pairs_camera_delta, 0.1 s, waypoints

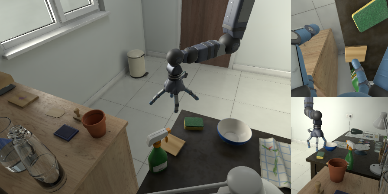R 143 30 916, 8 78 62, 6 62 -78, 99, tips 0 -61 147, 114 0 129, 0 54 147, -114 0 129. Base. Camera 745, -8 -78 -62

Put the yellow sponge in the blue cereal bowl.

position x=+67 y=+27 z=+4 rotation rx=+0.1 ry=+6.3 rz=+4.7 grip=-12 thumb thumb_x=+0 thumb_y=+10 thumb_z=+0 index index_x=+0 index_y=+0 index_z=+0 middle middle_x=+0 middle_y=-3 middle_z=+0 ring ring_x=+0 ring_y=+0 ring_z=+0 | base forward=+0 left=+0 turn_left=+0.0
